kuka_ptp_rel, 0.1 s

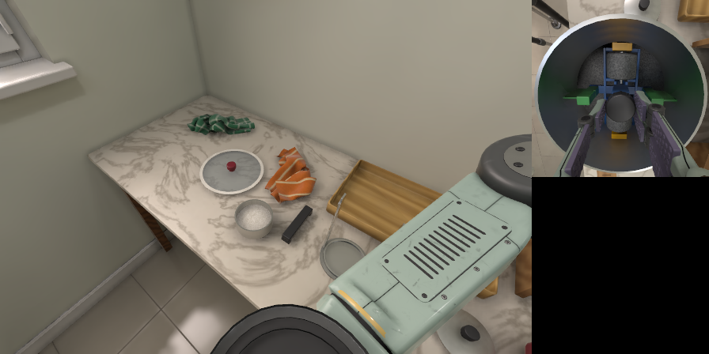R joints 37 106 76 90 73 104 162, 281 -518 993, 0 1 -100, 92 -39 0, 40. Torso joints 619. Base. Camera 234 19 1349, 67 17 -73, 24 -97 0

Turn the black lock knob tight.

GRIP(30.9)
